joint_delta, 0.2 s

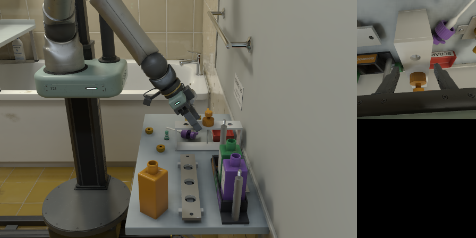R joints -22 49 34 110 27 2 -77, 360 489 94, 0 57 -82, -100 0 0, 68. Torso joints 520. Camera 1324 417 572, -90 1 -44, 1 100 0

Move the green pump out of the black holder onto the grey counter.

R484471478500480534490500
